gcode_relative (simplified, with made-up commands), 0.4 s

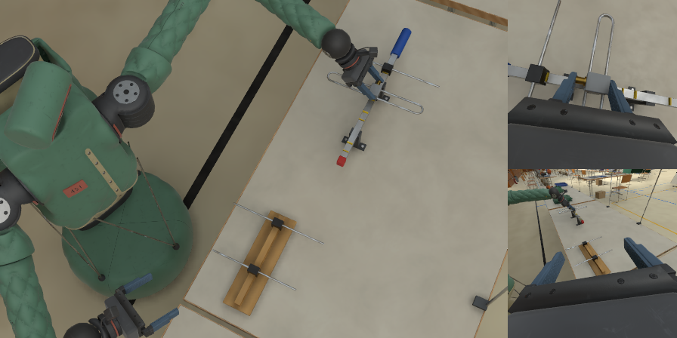R 628 -55 356, 10 96 -28, 98 -5 17, 110. L 510 853 121, 63 23 -74, 35 -94 0, 56. Camera 1120 -39 1872, -35 22 -91, 67 74 -8

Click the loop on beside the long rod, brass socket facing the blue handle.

T1 G91 G1 X-0.2 Y-0.4 Z0.1
T2 G91 G1 X-0.4 Y-0.3 Z-15.5 A0.0 B0.0 C-0.2 S46.3
